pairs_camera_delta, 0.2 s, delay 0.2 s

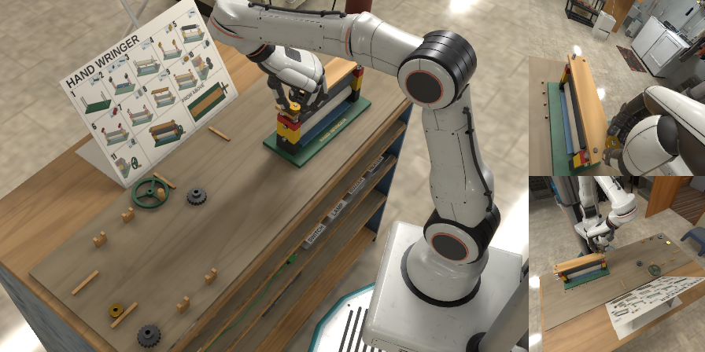R 70 -166 1390, 0 62 79, 100 -6 5, 20, tips 24 46 177, 34 87 177, 8 87 177, -14 61 80, -31 60 72. Camera 1172, 1 -63 -78

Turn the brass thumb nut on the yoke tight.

position x=+0 y=+1 z=-2 rotation rx=-0.7 ry=-4.6 rz=-5.7 grip=+2 thumb thumb_x=+0 thumb_y=-2 thumb_z=+0 index index_x=+0 index_y=+2 index_z=+0 middle middle_x=+0 middle_y=+2 middle_z=+0 ring ring_x=+0 ring_y=+0 ring_z=+0 little little_x=+1 little_y=+0 little_z=+0
